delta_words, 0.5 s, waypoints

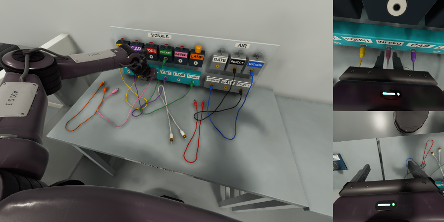R 442 202 112, 0 100 0, -97 0 24, 110. L -91 513 656, 16 77 62, 97 0 -24, 23. Base. Head 14 52. Camera 583, 0 79 61, 100 0 0

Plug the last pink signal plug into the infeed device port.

R left 1 up 1 near 1 tipaway 0 L left 44 up 89 near 124 cw 1 B500500500 E500500
